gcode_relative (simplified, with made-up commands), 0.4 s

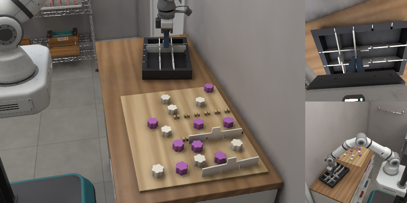R 638 237 69, 0 0 -100, -20 -98 0, 3. Base. Camera 325 -1080 723, 15 80 -57, 98 -19 -1

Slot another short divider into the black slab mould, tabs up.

G91 G1 X0.0 Y0.0 Z-13.2 A0.0 B0.0 C0.0 S0.3
